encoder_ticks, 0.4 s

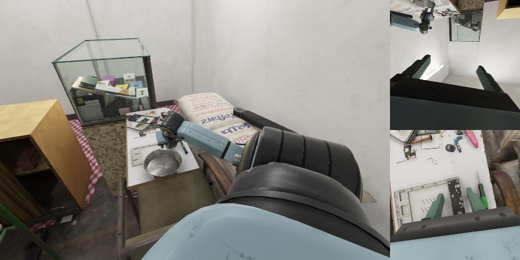R joints 1 47 8 100 -155 80 45, 429 -567 743, 40 -37 -84, -69 -72 -1, 54. L joints 25 39 -14 142 -106 54 -16, 368 74 1046, 43 -90 -12, 89 39 23, 110. Torso joints 185. Camera 60 -79 1235, 36 -74 -57, -90 -44 0
2054,2582,2144,3188,284,2954,2559,54,2331,2487,1889,3661,843,2658,1868,110,185

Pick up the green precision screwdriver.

2052,2578,2140,3180,280,2944,2559,54,2331,2486,1889,3661,843,2658,1868,110,185
